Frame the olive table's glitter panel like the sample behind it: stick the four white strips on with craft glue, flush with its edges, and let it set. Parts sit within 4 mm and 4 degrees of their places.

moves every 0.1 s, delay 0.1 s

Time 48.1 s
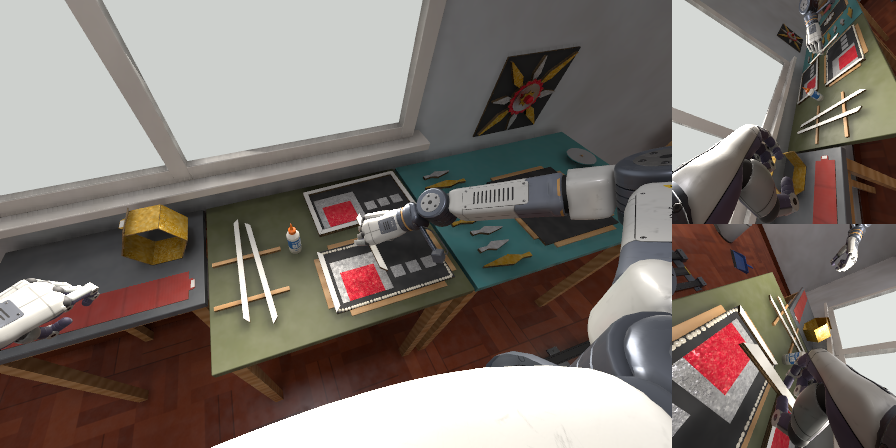C551 R526658360480588543405494468003t518533606i518559608m506544568r490541561l479540555e611568309 L383622297488591541437524426015t517474606i517432607m507457574r491460566l479461559e363544190

R563519512e518519473
R563519513e514521474
R562520512e509522479
R560521512e504522484
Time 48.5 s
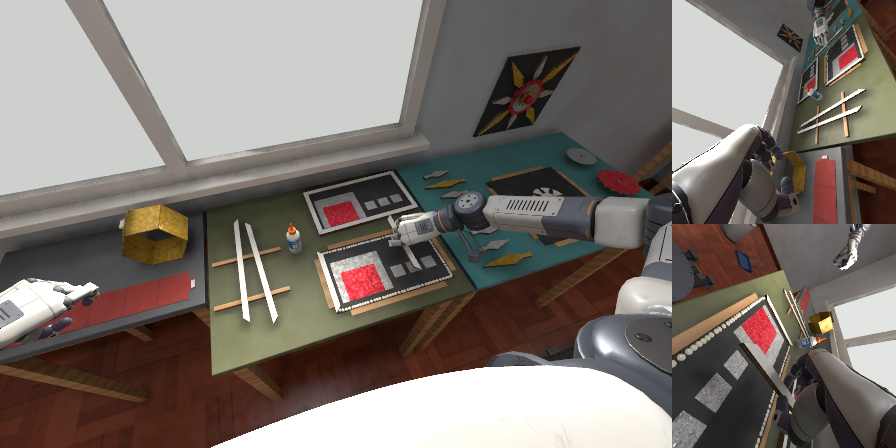C551 R551666365480588543405494468003t518533606i518559608m506544568r490541561l479540555e617576299 L384622296488591541437524426015t517474606i517432607m507457574r491460566l479461559e363544190

R553520510e500522489
R544519509e496523493
R532515506499501500500e495519495
R521512504e495515497
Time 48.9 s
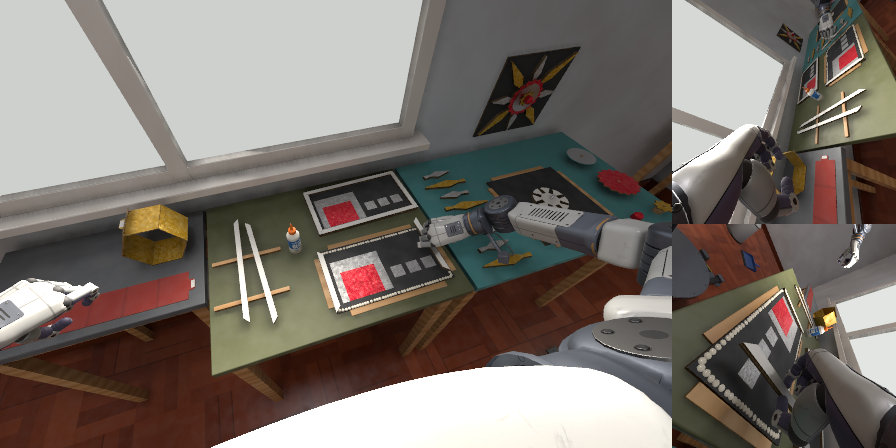C551 R570673368480588543405493469003t518533606i518559608m506544568r490541561l479540555e616584295 L384622296488591541437524426015t517474606i517432607m507457574r491460566l479461559e363544190

R511507502500500500500
R504504501
hold
R500500500
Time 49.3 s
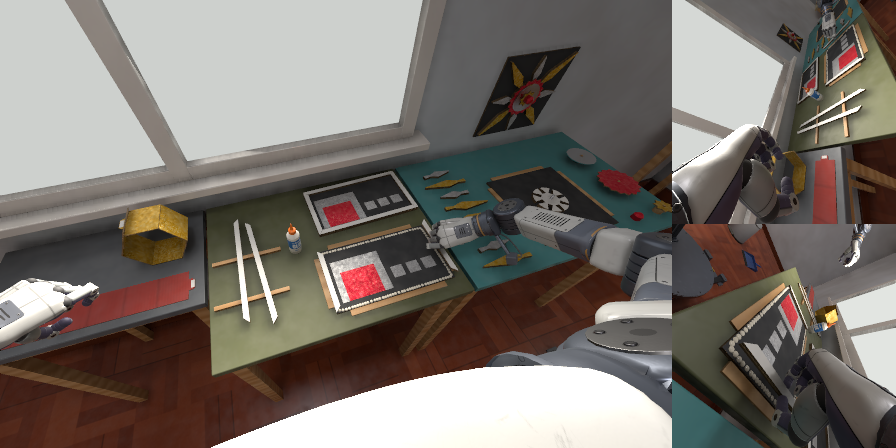C551 R574676369479588542405493469003t518533606i518559608m506544568r490541561l479540555e615586295 L384622296488591541437524426015t517474606i517432607m507457574r491460566l479461559e363544190

hold
hold
R501502500
R501505500
R501508499500500501500e496510498
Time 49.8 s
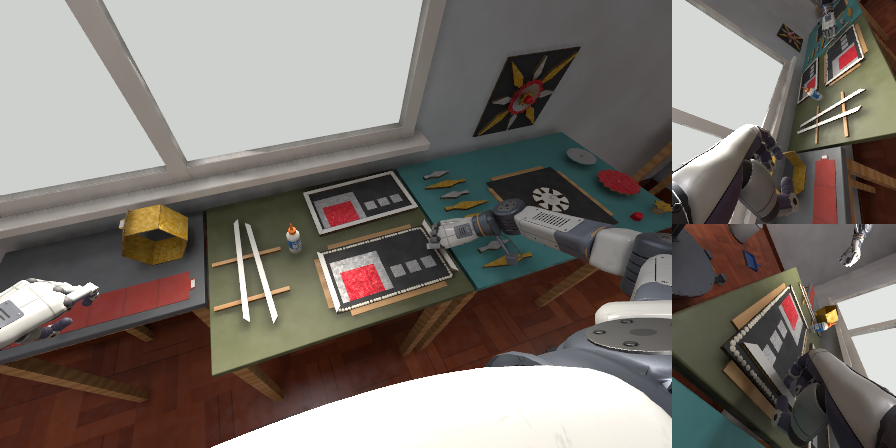C551 R575676369480588542405493469003t518533606i518559608m506544568r490541561l479540555e615586295 L384622296488591541437524426015t517474606i517432607m507457574r491460566l479461559e363544190

R500508499e496511497
R500509500e495511497
R500508500e495509499
R499508500e495509499
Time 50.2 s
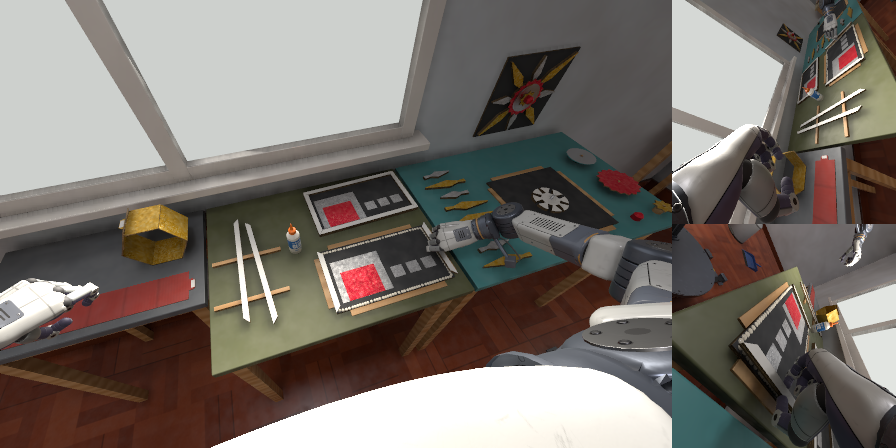C551 R574680369479588542405492469003t518533606i518559608m506544568r490541561l479540555e613591294 L383622296488591541437524426015t517474606i517432607m507457574r491460566l479461559e363544190

R500507500e496508499
hold
hold
hold
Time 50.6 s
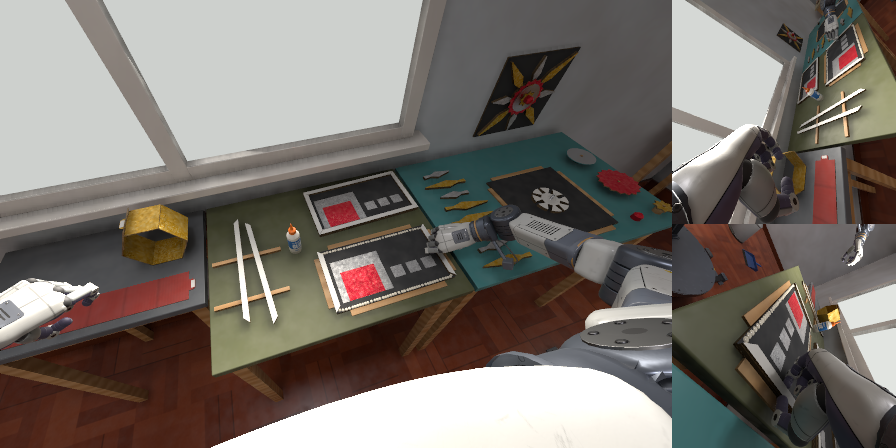C551 R575681369479588542405492469003t518533606i518559608m506544568r490541561l479540555e612592294 L384622297488591541437524426015t517474606i517432607m507457574r491460566l479461559e363544190

Rt500501500i500498499
Rt500499500i500499500
Rt500498500i500502500
Rt500497500i500503500
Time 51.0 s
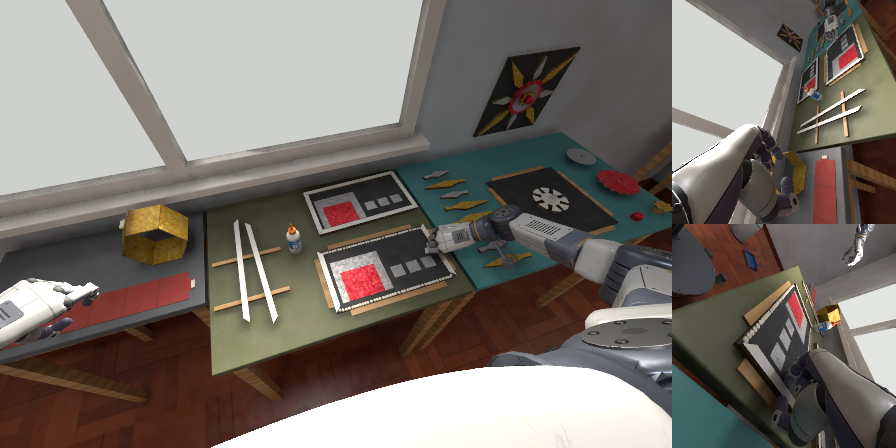C551 R575681369479588542405492469005t518532607i518559608m506544568r490541561l479540555e612592294 L384622296488591541437524426015t517474606i517432607m507457574r491460566l479461559e363544190

R501501500
Rt500499500
R500499500t500499500i499504501
R498496500
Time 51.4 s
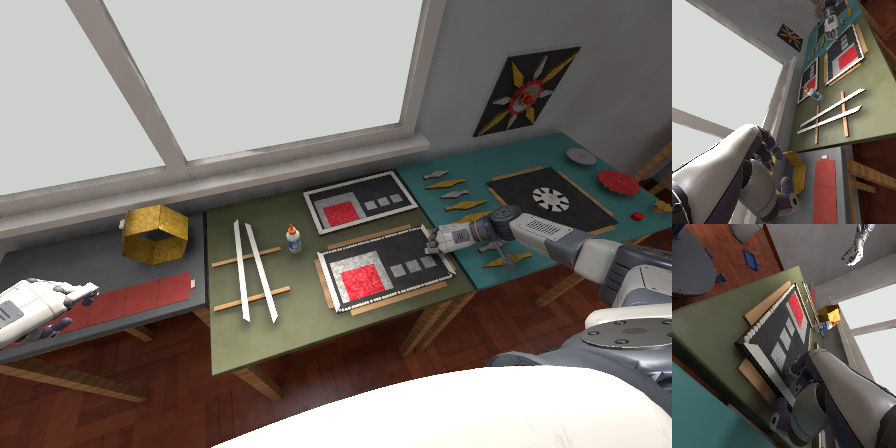C551 R575681369479588542405492469008t518529607i518562608m506544568r490541561l479540555e612592294 L384622296488591541437524426015t517474606i517432607m507457574r491460566l479461559e363544190

R494490500i499504501
R486483499i500502500m500500503r500500502l500500502
R475478497m500500504
R461476494500500499500i500500499m500500504r500500502
